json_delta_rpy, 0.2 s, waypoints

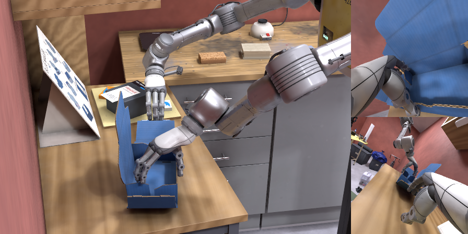R 615 -210 57, 13 45 -88, 24 85 47, 65, tips 12 10 134, 25 91 136, 6 91 135, -12 92 131. L 697 118 67, 19 5 -98, -96 -19 -20, 104, tips 9 10 132, 24 -110 135, 6 -117 133, -11 -111 131. Base. Camera 985 1333 911, -23 -85 -47, -96 27 -1

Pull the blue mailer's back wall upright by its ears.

{"right": {"position": {"x": 0.3, "y": -0.5, "z": -0.5}, "rotation": {"roll": -0.2, "pitch": 0.0, "yaw": 0.0}, "grip": 0.63, "thumb": {"thumb_x": -0.4, "thumb_y": -0.4, "thumb_z": 0.0}, "index": {"index_x": 0.0, "index_y": 0.5, "index_z": 0.0}, "middle": {"middle_x": 0.0, "middle_y": 0.2, "middle_z": 0.0}, "ring": {"ring_x": 0.0, "ring_y": 0.3, "ring_z": 0.0}}, "left": {"position": {"x": -0.5, "y": 0.5, "z": -5.0}, "rotation": {"roll": -0.4, "pitch": 1.3, "yaw": 0.0}, "grip": 0.92, "thumb": {"thumb_x": -0.5, "thumb_y": -7.6, "thumb_z": 1.4}, "index": {"index_x": 0.0, "index_y": 2.6, "index_z": 1.0}, "middle": {"middle_x": 0.0, "middle_y": 6.0, "middle_z": 2.0}, "ring": {"ring_x": 0.0, "ring_y": 2.0, "ring_z": 0.0}}}
